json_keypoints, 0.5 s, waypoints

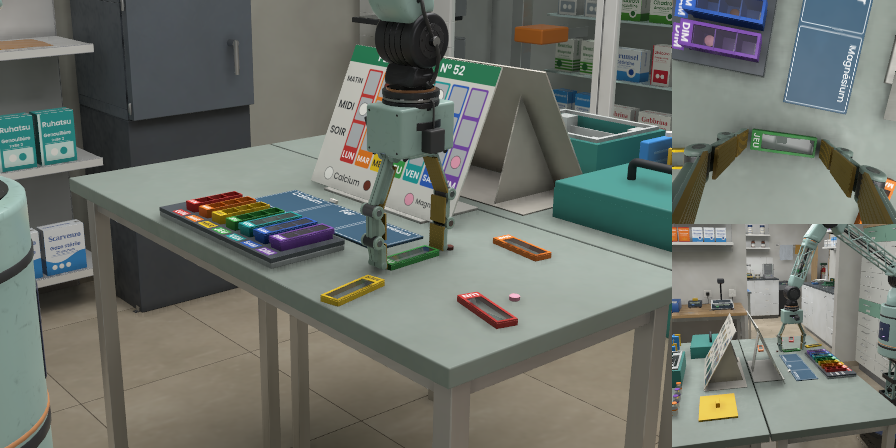R 786 31 22, 0 0 -100, 100 5 0, 125. Base. Camera -242 -1112 546, 58 76 -30, 79 -61 -1
{"arm": {"points": [786.1, 31.5, 141.6, 713.6, 27.9, 21.8, 858.2, 34.5, 21.5]}, "base": [0.0, 0.0, 0.000]}

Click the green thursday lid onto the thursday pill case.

{"arm": {"points": [786.1, 31.5, 140.6, 726.2, 27.9, 20.7, 845.7, 34.4, 20.6]}, "base": [-0.1, 0.0, 0.000]}
